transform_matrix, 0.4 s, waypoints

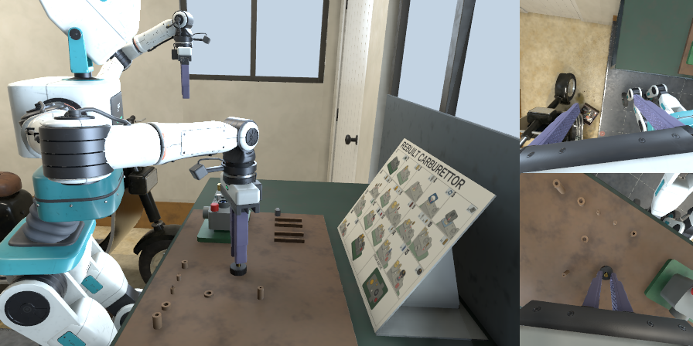R 414 -359 54, 1 0 -100, -11 99 0, 19. L 336 414 318, 0 0 -100, 0 -100 0, 128. Base. Camera 293 -1062 455, 21 93 -29, 98 -22 2
right matrix: -0.994 -0.109 0.006 0.414 -0.109 0.994 0.003 -0.359 -0.006 0.002 -1.000 0.054; gripper: 0.019
left matrix: 1.000 0.000 0.000 0.336 0.000 -1.000 -0.001 0.414 0.000 0.001 -1.000 0.318; gripper: 0.128
base: 0.000 0.000 0.000

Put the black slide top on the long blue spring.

right matrix: -0.994 -0.109 0.006 0.413 -0.109 0.994 0.002 -0.359 -0.006 0.002 -1.000 0.043
left matrix: 1.000 0.000 0.000 0.337 0.000 -1.000 -0.001 0.413 0.000 0.001 -1.000 0.318
